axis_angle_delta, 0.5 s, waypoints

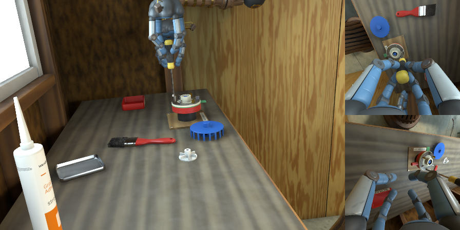R 633 -529 1142, 5 42 -91, 77 56 31, 53, tips 0 -36 178, 37 0 179, 0 36 179, -36 0 179. L 671 -320 1225, 0 0 -100, 92 40 0, 26, tips 0 23 177, 24 0 178, 0 -22 178, -24 1 178. Base. Camera 863 868 1383, -14 -94 -32, -98 18 -9

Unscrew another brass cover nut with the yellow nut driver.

right position: 0.0 0.0 0.0; gripper: 5.3; thumb: 0.0 0.0 0.0; index: 0.0 0.0 0.0; middle: 0.0 0.0 0.0; ring: 0.0 0.0 0.0
left position: 0.1 0.0 0.1; rotation: 0.00 0.00 1.00 54.0; gripper: 1.1; thumb: 0.0 -1.3 -0.7; index: -2.1 0.0 -1.1; middle: 0.0 2.0 -1.1; ring: 2.1 -0.1 -1.1
base: 0.0 0.0 0.0
